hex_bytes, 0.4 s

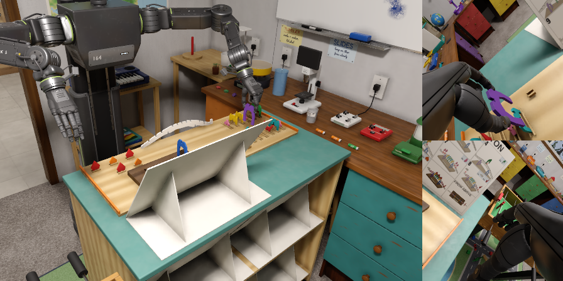R -370 483 847, 0 100 0, 64 0 -77, 81, tips 13 -10 103, 18 89 104, 3 90 105, -11 90 102, -24 88 86. L 171 565 1206, 0 100 0, -65 0 76, 28, tips 13 -11 105, 13 -68 105, 5 -37 56, -8 -35 50, -18 -34 45. Base. Camera 721, 2 51 86, 100 -4 0

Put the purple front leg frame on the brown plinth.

800800800800800800000800800800800800800800800800800800800800800800C888336F2800800800B177F58368067F37CD80680080081B8018038117FE80080D800800800
